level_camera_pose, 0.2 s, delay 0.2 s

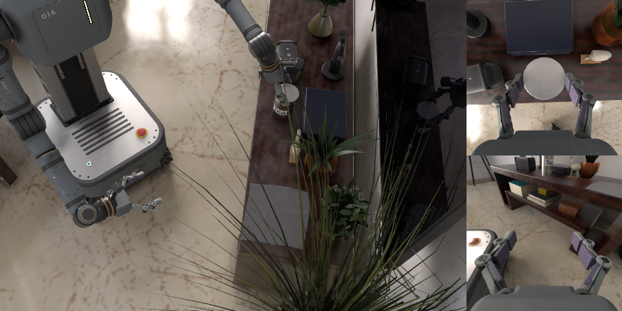R -210 1390 639, 78 28 56, 58 0 -81, 100. L 231 1255 937, 45 89 -7, -14 0 -99, 77. Camera 1810, 4 88 48, 100 -4 0
R447847410578528556558500419100 L558814484545589493486500401077

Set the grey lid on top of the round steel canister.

L557819484545589493486500401059
